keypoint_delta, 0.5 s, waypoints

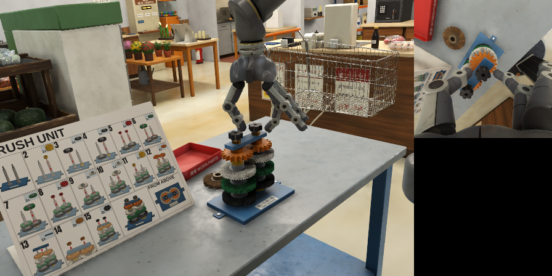R 97 304 881, 0 100 0, 97 0 -26, 46, tips 0 -36 176, 30 118 162, 0 33 178, -30 116 164. Base. Camera 1306, -3 35 94, 100 9 0

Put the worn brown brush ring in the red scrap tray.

R474456516496501498508501515t500500500i500506495m500501500r500508494 B500500500
